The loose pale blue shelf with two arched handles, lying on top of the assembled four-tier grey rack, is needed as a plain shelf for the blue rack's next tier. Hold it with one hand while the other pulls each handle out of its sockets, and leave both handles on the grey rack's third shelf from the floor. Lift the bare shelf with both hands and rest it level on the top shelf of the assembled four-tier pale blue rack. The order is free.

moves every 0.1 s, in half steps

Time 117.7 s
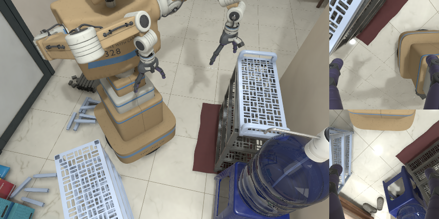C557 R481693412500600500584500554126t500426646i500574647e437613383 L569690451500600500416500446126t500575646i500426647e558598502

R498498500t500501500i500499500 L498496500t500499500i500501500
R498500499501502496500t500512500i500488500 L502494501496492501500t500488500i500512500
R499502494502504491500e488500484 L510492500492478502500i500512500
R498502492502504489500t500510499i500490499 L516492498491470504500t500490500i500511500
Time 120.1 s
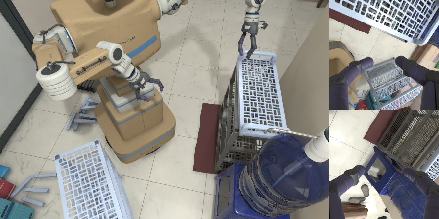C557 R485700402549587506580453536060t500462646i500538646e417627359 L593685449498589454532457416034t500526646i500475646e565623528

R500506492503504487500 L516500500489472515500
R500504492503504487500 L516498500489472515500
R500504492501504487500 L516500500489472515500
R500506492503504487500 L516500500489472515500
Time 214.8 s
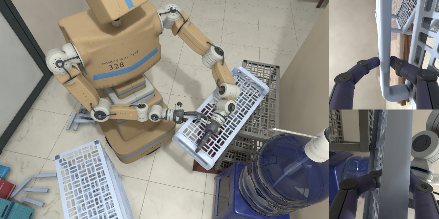C557 R544735389599500485500400500000t500503639i500516649e418727399 L532725345441527424499594535010t500514646i500487646e557691453

L498484500
L500484498
L500484498
L498484499502500501500
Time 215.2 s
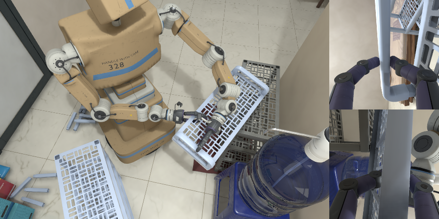C557 R544735389599500485500400500000t500503639i500516649e418727399 L533723344441525423499595532010t500513646i500487646e557690453

L500480500
L500482500
L498488500
hold
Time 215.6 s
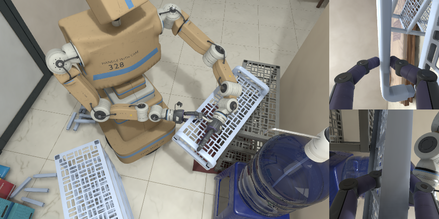C557 R544735389599500485500400500000t500503639i500516649e418727399 L533720344441526423498594533010t500513646i500487646e557689452

hold
hold
hold
L503470503t500491496i500512495
L510442506500498500500t500488495i500517493
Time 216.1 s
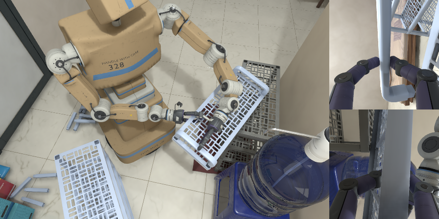C557 R544735389599500485500400500000t500503639i500516649e418727399 L534716344441525423498594533010t500513645i500487646e558688453

L515434521496490499500i500518492e532494542
L518438541489484496500t500488495e542514574
L525438564484480493500e544524599
L530440575482476494500e537522606
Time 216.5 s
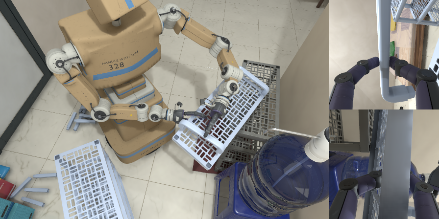C557 R544735389599500485500400500000t500503639i500516649e418727399 L540703354453521414498597525009t500512645i500487646e566690468

L529440580482476494500
L529440581480476492500
Rt500526477 L529444580480478494500
L531446581482476494500
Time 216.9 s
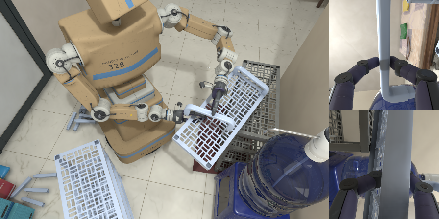C557 R544735389599500485500400500000t500503639i500516649e418726399 L547690372471511405499599511009t500512645i500487646e572691491

L531454579480476494500
L531462581478476495500
L533472581477474497500
L535480580477474497500
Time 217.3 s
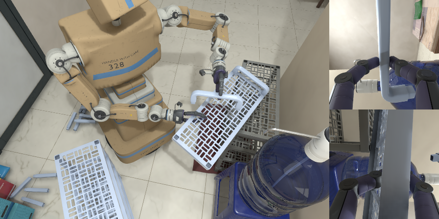C557 R544735389599500485500400500000t500503639i500516649e418726399 L554684387488499401502600499009t500512645i500487646e571687513

L535486580477474497500
L535488580475474500500
L537490580475474500500
L537490582475472498500
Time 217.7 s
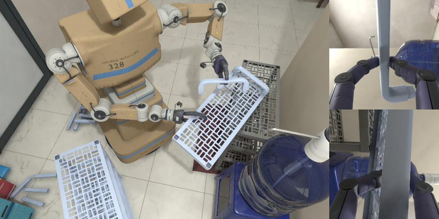C557 R544735389599500485500400500000t500503639i500516649e418726399 L564680407510480402505598481009t500512645i500487646e568679527

L537490582475472498500
L537490580475472498500
L531492581475472498500
L523498583476472495500
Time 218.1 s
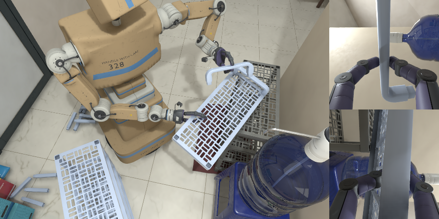C557 R544735389599500485500400500000t500503639i500516649e418726399 L571678425528465411511593466009t500512645i500487646e566676531

L512508588483468496500
L500518588488466494500
L488528589491466496500e455566535
L481532587491466496500e429578556
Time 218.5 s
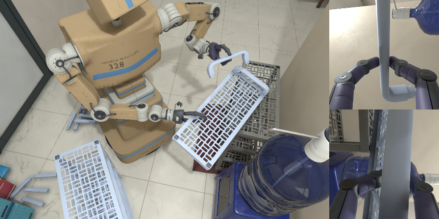C557 R544735389599500485500400500000t500503639i500516649e418727399 L572683444547458422521591464009t500512645i500487646e561684536

L479534593492464494500e408576564
L476536592494464493500e394566566
L478544583495466495500e380564557
L477552571495468497500e369560545
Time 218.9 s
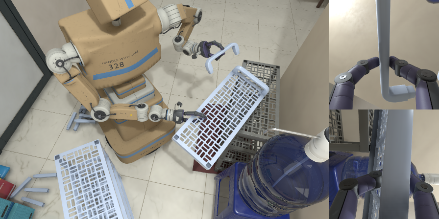C557 R544735389599500485500400500000t500503639i500516649e418727399 L568692463564454438533589467009t500512645i500487646e539698550

L477566553502474501500e372548532
L480580536508482508500e379536520
L483590523509486514500e386532506
L481596517512486516500e397532491
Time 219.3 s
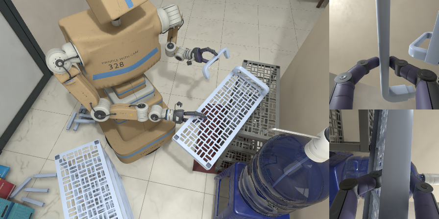C557 R544735389599500485500400500000t500503639i500516649e418727399 L564711471575462446531592477009t500512645i500487646e512707554

L482596510512486516500
L483596506512486516500
L483598498513488522500
L484594491514490525500
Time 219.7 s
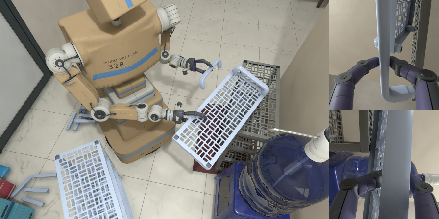C557 R544735389599500485500400500000t500503639i500516649e418726399 L561733471584477451519597488009t500512645i500487646e498714549

L484592485517492527500
L485592481517492529500
L499584478517494527500
L515572476514496525500
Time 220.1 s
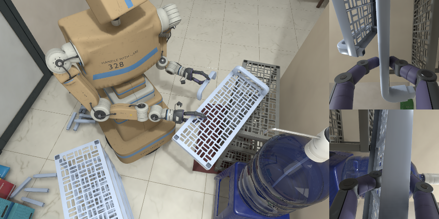C557 R544735389599500485500400500000t500503639i500516649e418726399 L560754467589500454500600500009t500512645i500487646e493719542

Rt500526476i500454472 L541558474510500518500
L564544473507508511500
L580534473504512507500
L588530473504512507500e579510486
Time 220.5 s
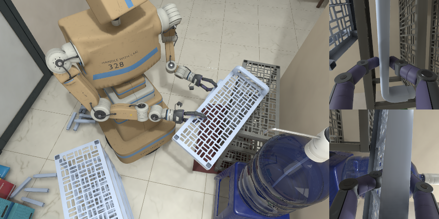C557 R544735389599500485500400500000t500503639i500516649e418726399 L575764461586508450493600504009t500512645i500487646e502724537

L590526473504512507500e580508483
L588524473503510505500e574504481
L558514483503506505500
L521502495
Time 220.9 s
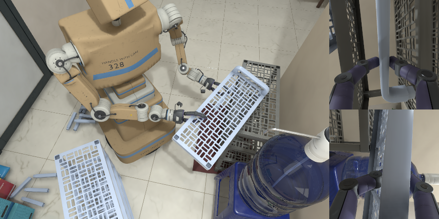C557 R544735389599500485500400500000t500503639i500516649e418727399 L591769456583512445490599507009t500512645i500487646e516725534

hold
hold
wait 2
L498496499
hold
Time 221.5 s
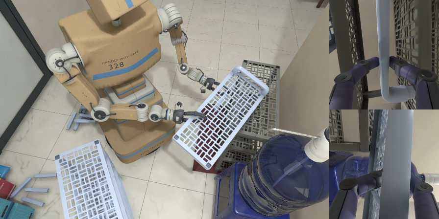C557 R544735389599500485500400500000t500503639i500516649e418727399 L591769456582513445489599507009t500512645i500487646e517725534

L498496499
hold
hold
L515498468
L530498435
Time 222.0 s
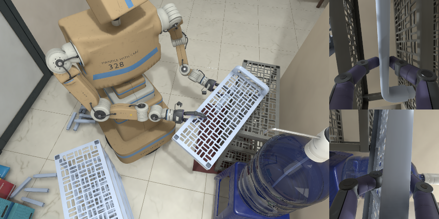C557 R544734389599500485500400500000t500503639i500516649e418727399 L593769451582513445489599507009t500512645i500487646e518726532

L536500424
L534500424
L536498424
L536498424
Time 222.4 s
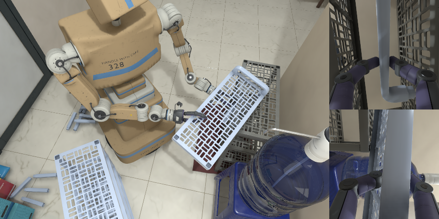C557 R544735389599500485500400500000t500503639i500516649e418727399 L601770434583512445490599507009t500512645i500487646e522732517

L534498424
L534498426
L533500431
L532500433
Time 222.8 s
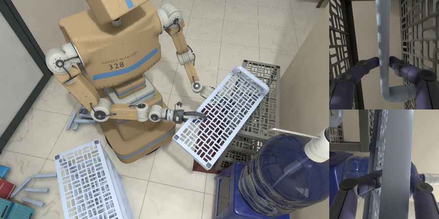C557 R544735389599500485500400500000t500503639i500516649e418727399 L609771418583512445490599507009t500512645i500487646e527733500

L527502440
L523504449i500519491
L512502471
L502498491
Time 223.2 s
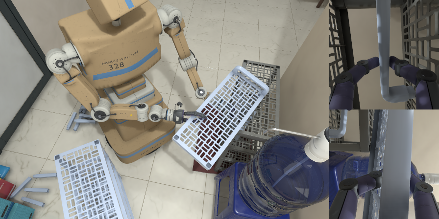C557 R544735389599500485500400500000t500503639i500516649e418727399 L613772409582513445489599507009t500512645i500487646e529732487

hold
hold
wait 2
L499494502
hold
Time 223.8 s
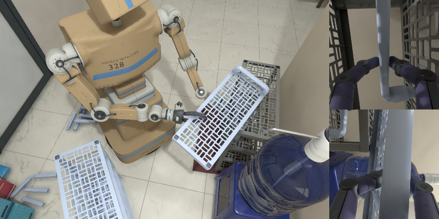C557 R544735389599500485500400500000t500503639i500516649e418727399 L614772410582513445489599507009t500512645i500487646e529732487

hold
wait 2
L499500502
L498504500
L498506500
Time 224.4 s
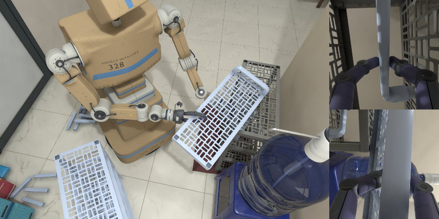C557 R544735389599500485500400500000t500503639i500516649e418727399 L614773410582513445489599507009t500512645i500487646e529732486

L498506500
L498506500
L498506500
L498504500
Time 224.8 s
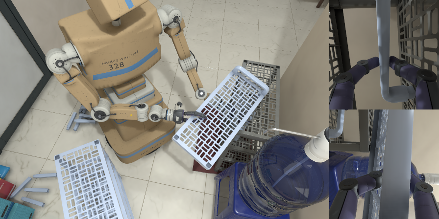C557 R544735389599500485500400500000t500503639i500516649e418727399 L614776410582513445489599507009t500512645i500487646e529732484

L498504500
L498506500
R498496500500500500500 L498494500t500490496
hold
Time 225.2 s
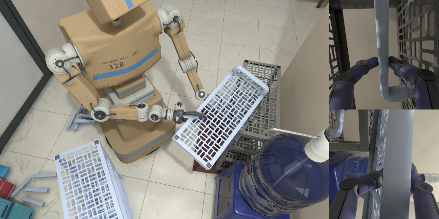C557 R544734389599499484499400500000t500503639i500516649e418727399 L614776410583513445489599507009t500511645i500486646e529732483

hold
hold
hold
hold
Lt500494498i500513495
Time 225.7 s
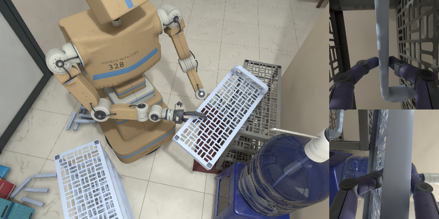C557 R544734389599499484499400500000t500503639i500516649e418727399 L614776410582513445489599507009t500512645i500486646e529732484

R498498500 Lt500499499i500502499
Lt500502500i500498500
Lt500503500i500496500
Lt500508500i500493500
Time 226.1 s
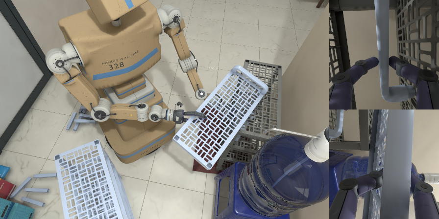C557 R544735389599499484499400500000t500503639i500516649e418727399 L614776410582513445489599507015t500515646i500483646e529732484

Lt500510500i500491500
Li500494500
hold
hold
hold
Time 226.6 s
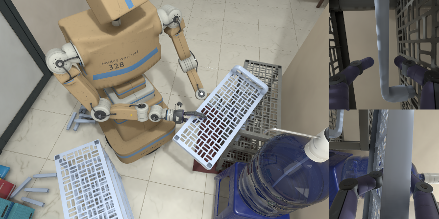C557 R544735389599499484499400500000t500503639i500516649e418727399 L614776410582513445489599507031t500524646i500476646e529732484

L475492516
L452490534
L446488552
L452488560
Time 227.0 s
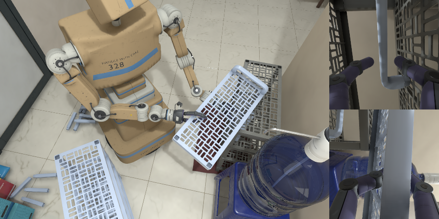C557 R544734389599499484499400500000t500503639i500516649e418727399 L606775416582513445489599507032t500524646i500476646e525734495

L458488574
L464484584499500496500
L468484592
L469484597
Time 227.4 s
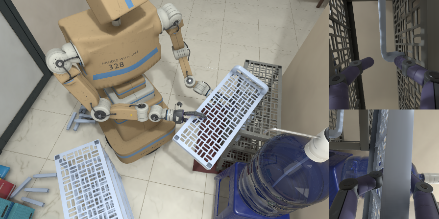C557 R544735389599499484499400500000t500503639i500516649e418727399 L598773431582513445489599507032t500524646i500476646e519733514

L467482596
L467482588
L479488552e470486540
L492494518e454504505
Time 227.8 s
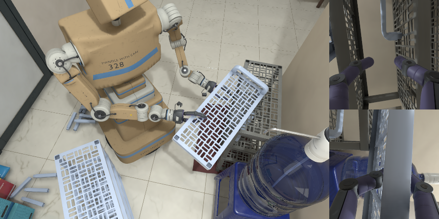C557 R544734389599499484499400500000t500504639i500516649e418727399 L592770451582513445490599507032t500524646i500476646e514728529

Le442514487
Le442514479
Le445512474
Le447512467
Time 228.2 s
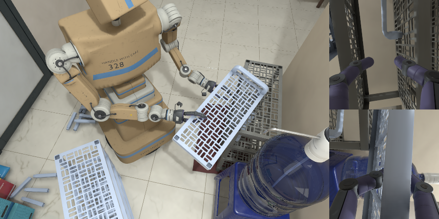C557 R544734389599499484499400500000t500504639i500516649e418727399 L591770451583512445490599507032t500524646i500476646e502731525

Le450512462
L488492511t500496500i500505500e454504478
L463484535500498498500e449488510
L438474549497494497500e437474529
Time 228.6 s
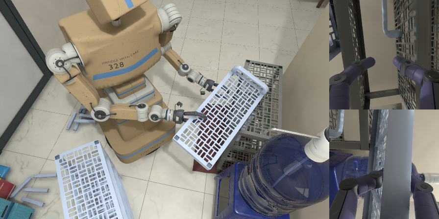C557 R544735389599499484499400500000t500504639i500516649e418727399 L588769454583512446490599507025t500521646i500479646e490731522

L420468545497490495500t500496500i500505500
L414464534496488493500i500505500
L415460532496486493500t500496500i500505500e423460512
L429456531494492493500t500496500i500505500e446460525
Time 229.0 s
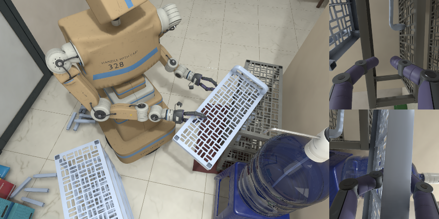C557 R543735389599499484499400500000t500504639i500516649e418726399 L570761463588508453493600505016t500517646i500485646e472722526

L452446534493500489500i500505500e472460539
L478434538491508486500t500496500i500505500e493462551
L507422539489516486500t500496500i500505500e511464557
L526414539488522484500t500496500i500505500e527466562
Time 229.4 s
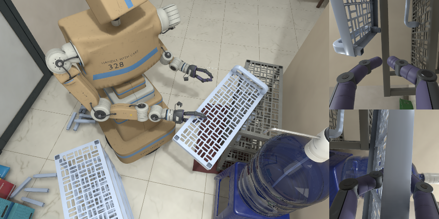C557 R544735389599499484499400500000t500504639i500516649e419727399 L565748471586498448501600499006t500512646i500490647e469714537

L531414538490524484500t500496500i500505500e538468559
L532426534491522490500t500496501i500504500e541472552
L531440526490518502500t500496501i500503500e540470548
L528454516491516516500t500498500i500501500
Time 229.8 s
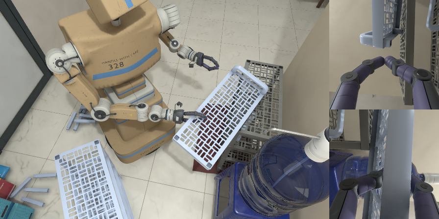C557 R544735389599499484499400500000t500504639i500516649e418727399 L572732478576490435506599491000t500508647i500494647e477706549

L527470508495514524500t500492496i500513494
L528482504496512528500t500494497i500511495
L528488504497512530500t500497498i500507497
L527488502497514530500
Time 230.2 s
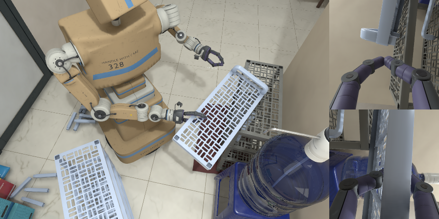C557 R544735389599499484499400500000t500504639i500516649e418727399 L578728479569503428484598488000t500507646i500495647e487699557

L527486502495514532500e547474524
L527486502495512532500e540486513
L527488502497514530500i500506498e544486512
L528488504497514530500t500497499e550486511
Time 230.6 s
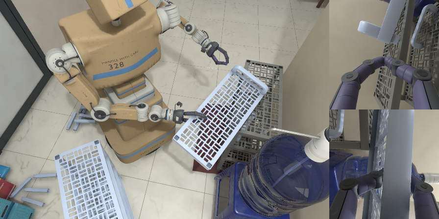C557 R544735389599499484499400500000t500504639i500516649e418727399 L585726479559515421460591488000t500508646i500495647e497695562

L528486504497514530500i500505498e551490507
L527486502497514531500e554492504
L529486501497514531500e558492501
L529488501497514530500e561492498
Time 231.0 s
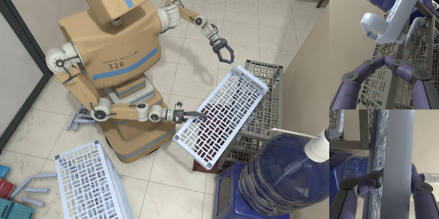C557 R544735389599499484499400500000t500504639i500516649e418727399 L590724479547524415441580490000t500508646i500495647e508693563

L529488501497514530500t500497498e564496493
L528488498497514531500e567498488
L529490491495514532500e574502481
L528492481497512530500e579496478
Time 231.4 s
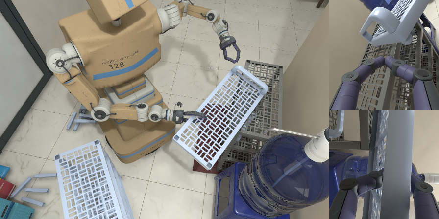C557 R544735389599499484499400500000t500504639i500516649e418727399 L597723478529531409421562496000t500508646i500495647e523692560

L530494470497514530500t500497499i500504498
L530498462497514531500
L529498458497512530500
L529498456497514530500
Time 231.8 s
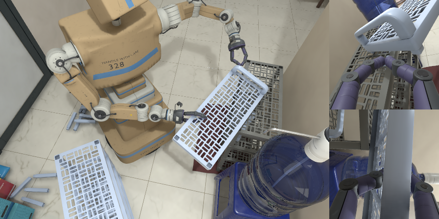C557 R544735389599499484499400500000t500504639i500516649e418727399 L604723471512532406409542503000t500508646i500495647e540689554

L531500456497514531500t500498499
L531500456497514531500
L529500456497512530500
L526498461498510525500
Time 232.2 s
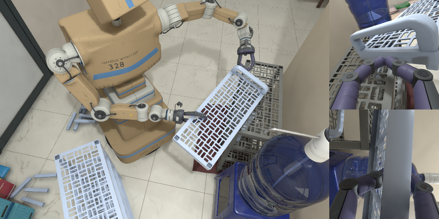C557 R544735389599499484499400500000t500504639i500516649e418727399 L610724461494530405403519512000t500509646i500495647e558682541

L519498469498508519500
L512498483499506513500
L509500486499504513500
L509500484499504513500
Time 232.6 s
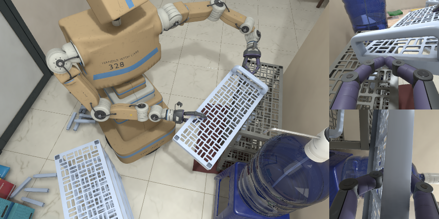C557 R544735389599499484499400500000t500504639i500516649e418727399 L614724455485527405402507518000t500509646i500495647e566679531

L507500486501504512500
L509502488499504513500i500503498
L510500481499506513500
L509500477499506515500
